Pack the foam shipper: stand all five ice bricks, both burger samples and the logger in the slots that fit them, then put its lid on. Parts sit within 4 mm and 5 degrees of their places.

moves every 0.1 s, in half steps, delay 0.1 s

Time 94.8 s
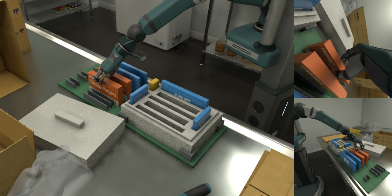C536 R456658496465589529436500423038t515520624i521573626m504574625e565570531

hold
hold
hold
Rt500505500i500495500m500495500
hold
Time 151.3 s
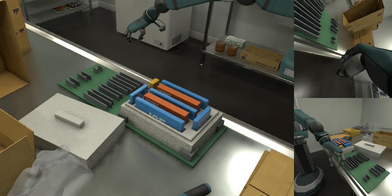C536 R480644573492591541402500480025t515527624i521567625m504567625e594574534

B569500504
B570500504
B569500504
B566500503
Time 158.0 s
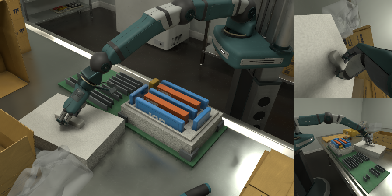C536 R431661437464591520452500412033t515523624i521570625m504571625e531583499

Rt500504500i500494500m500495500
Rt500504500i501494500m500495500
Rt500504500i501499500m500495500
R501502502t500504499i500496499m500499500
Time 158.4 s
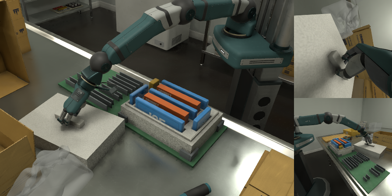C536 R431661437463591520452500412025t515525625i521565626m504566625e531583499

Rt501512497i499491497m500497498
Rt502520494i499486495m500495497
R500498500t502522493i500485495m500493497
R501480502t502519494i500486496m500494498
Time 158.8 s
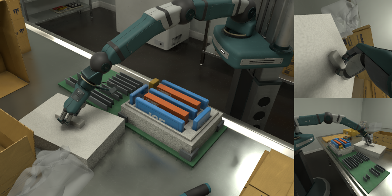C536 R431661437464591520452500412023t515527624i521565625m504565625e531583499

R503458501t501515496i500489497m500495499
R506428504t501516496i499488497
R510408505t501515496i499489497
R516396510t502516496i499488497
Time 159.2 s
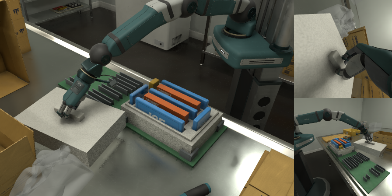C536 R432649438463591520452500412023t515527624i521565626m504565625e533572500

R523394512t502519495i499487496m500494498
R535400505499498498500t502521493i499485495m500493497
R548414491499496498500t502522493
R564444465499490498500
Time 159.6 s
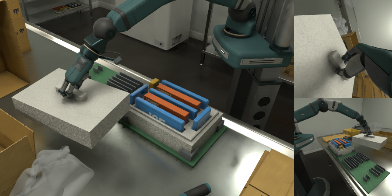C536 R441627438463591518454499411022t515527624i520564626m504565625e539555503

R577472444502486499500
R584490435502484499500
R588494434500484500500
R591498435499484498500
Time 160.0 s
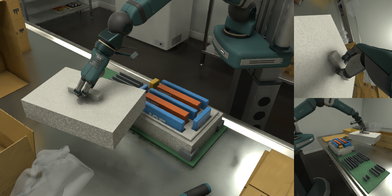C536 R456625426461591515463500407022t515527624i520564626m504565625e548547500

R593498437499484498500
R594498440500484500500
R597498444500484500500
R599496447500484500500
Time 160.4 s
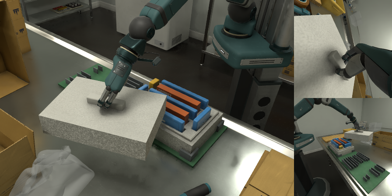C536 R477624412460591510476500403022t515527624i520564626m504565625e556542496

R597498450500484500500
R589498457502486499500
R575498465501488497500
R546498481
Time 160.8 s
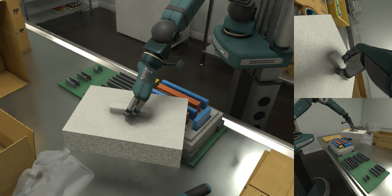C536 R492624405459591507485500401022t515527624i520564626m504565625e563538494

R518498492500498500500
hold
hold
R500500500500500500500
R500500500
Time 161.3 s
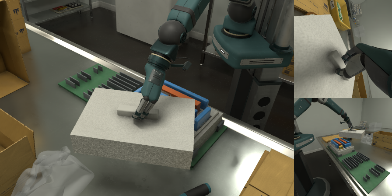C536 R495624404459591506486500401022t515527624i520564626m504565625e564538494

hold
hold
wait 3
B499500499
B494500493
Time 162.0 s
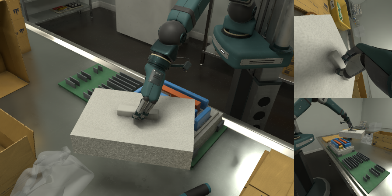C536 R494624404459591506486500401022t515527624i520564626m504565625e564538494

B484500484
B473500476
R503496503t501521493 B464500473
B456501465
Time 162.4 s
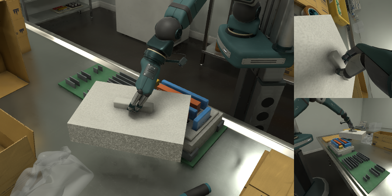C536 R492624418460591510476500403022t515527624i520564626m504565625e570538500

B448501454
B441501446
R503498501 B436502440
R503498501 B432502432
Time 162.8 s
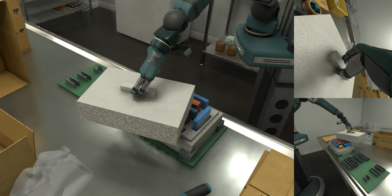C536 R496624439462591516461500408022t515527624i520564626m504565625e586538508

R499500503 B429503428
R499500503 B428503425
B429503424
B431503426
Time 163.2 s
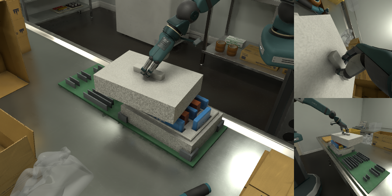C536 R506624467466591524443500418022t515527624i520564626m504565625e609538516

B433503427
B438503432
B444503438
R498500501 B452502447
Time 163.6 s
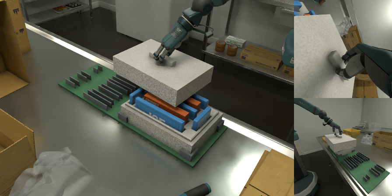C536 R519624490471591530428500430022t515527624i520564626m504565625e629538519

B460501457
R497500499 B469501466
B478500475
R498500501 B489500487
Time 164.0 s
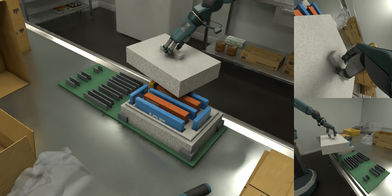C536 R527624501475591532421500438022t515527624i520564626m504565625e640538519

R499502498
hold
hold
hold
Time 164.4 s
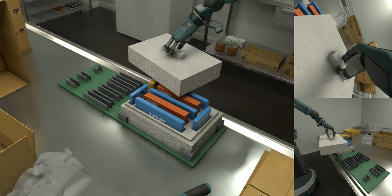C536 R527624502475591532421500439022t515527624i520564626m504565625e641538518

hold
hold
hold
R496500468500496500500
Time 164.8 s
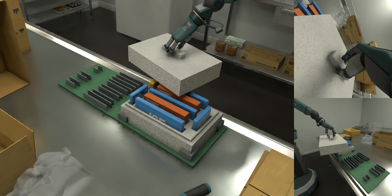C536 R527624502475591532421500439022t515527624i520564626m504565625e640538518

R491500433500490500500
R488502409500488500500
R488502399498486501500
R494500395498486501500
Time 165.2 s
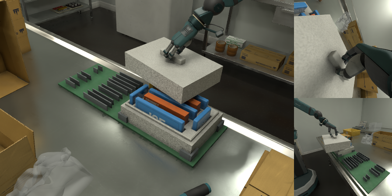C536 R525624483472591529427500432022t515527624i520564626m504565625e638542512

R497500392498486501500
R499502393498486501500
R501500399499486503500
R505500417499488503500
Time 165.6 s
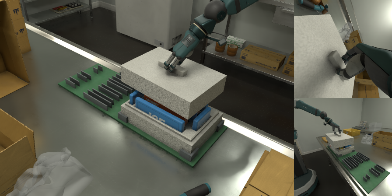C536 R524625464470592526433499425022t515527624i520564626m504565625e636548504

R506500435498492501500
R505500463
R503500484500498500500
hold
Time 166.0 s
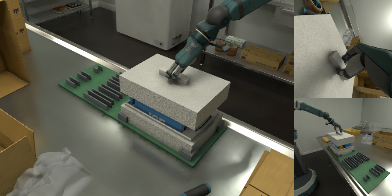C536 R525625455469592525436499423022t515527624i520564626m504565625e635551500

hold
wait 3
R500498500
hold
R500498500
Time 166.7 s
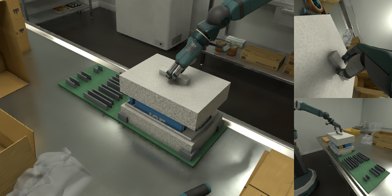C536 R525625455468592524437499423022t515527624i520564626m504565625e635551500

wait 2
R508524504497500505500
R514548506495500510500
R514554506495500510500
R511544503498500507500
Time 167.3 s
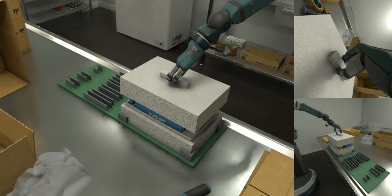C536 R527631456464591523437494423022t515527624i520564626m504565625e636550500

R507534502
R503524501t500515496i500489496m500495498
R500516500500500500500
R498510501
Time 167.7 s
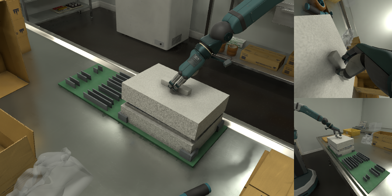C536 R527637456463590522437493423023t514527624i520564625m504565625e635551500

R496506499t501516496i500488497
R492504501t502519495i500487496
R489508499501500497500t502521494i500486496m501494498
R491512497503500495500t503522493i500485495m501493498
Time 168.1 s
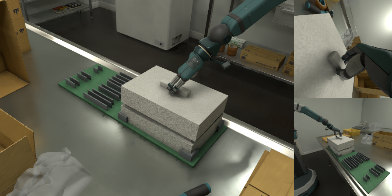C536 R526639456463590522437493423023t514527624i521564625m504565625e634554500

R494514496502500493500
R497512497502500493500
R497510499
R499510498501500497500
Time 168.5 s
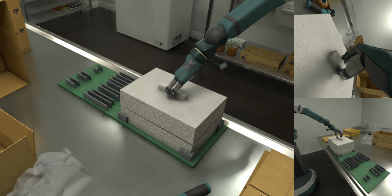C536 R525641455467591524436497423023t515527624i522564626m505565625e632557499

hold
hold
R500506500501500497500t501516495i499488496m500495498
Rt500506499i500496499m500498499
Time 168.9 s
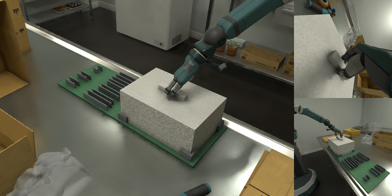C536 R525642455468592524436498423023t515527624i521564626m505565625e632558499

Rt500499500i500501500m500501500
R502506499t500497500i500504500m500504500
Rt500496500i500506500m500505500
Rt500492500i500511500m500509500
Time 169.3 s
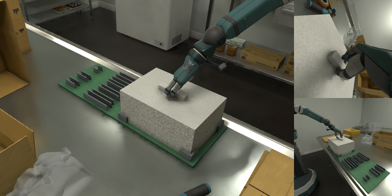C536 R525642455468592524436498423028t515524624i521566625m505568625e632558499

Rt500495500i500512500m500506500
Ri500512500
Ri501509500
hold
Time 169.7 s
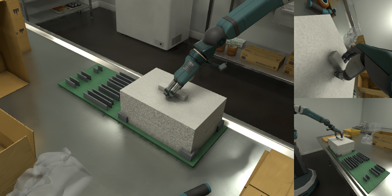C536 R525642455468592524436498423042t515519624i521576625m505574625e632558499

R500500500i501504501
R500488500t500501500
R501470502i500501501
R506444504i500496500
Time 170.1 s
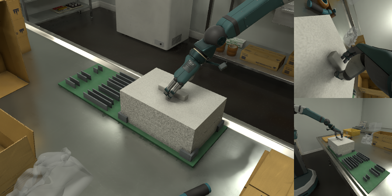C536 R525640455468592524436498423043t515519624i522580625m505574625e633557499

R515428508i500495500
R534426514i500495500
R555436522
R568442529500500500500
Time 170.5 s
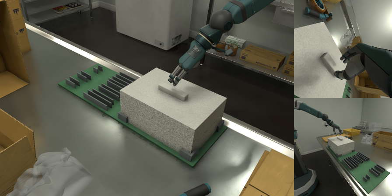C536 R531626458468592524436498423040t515520624i521575626m505574625e640544502

R571446530
R564454528
R552464523
R530480514
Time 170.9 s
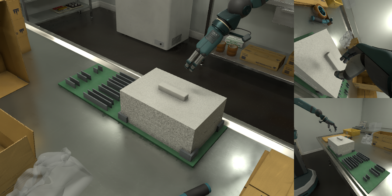C536 R544616463467591524437498423040t515520624i521574626m505574625e651531507

hold
R500500500
R500500500
hold
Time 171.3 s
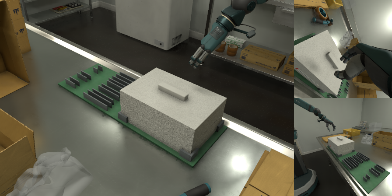C536 R546615464468592524436498423040t515520624i521574626m505574625e652530507

hold
hold
hold
hold
